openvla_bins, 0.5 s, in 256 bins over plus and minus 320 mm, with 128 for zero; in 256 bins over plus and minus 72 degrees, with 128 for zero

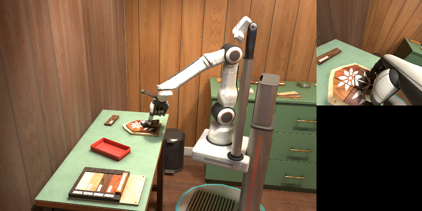R -49 91 1825, -32 88 36, 13 -33 93, 27, tips 21 32 176, 22 97 178, 9 64 88, -14 62 80, -31 59 72. Base. Camera 874, 1 -92 -40

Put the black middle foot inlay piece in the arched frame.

128 132 130 127 129 129 23 128 128 128 128 128 128 128 128 128 128 128 128 128 128 128 128 128 128
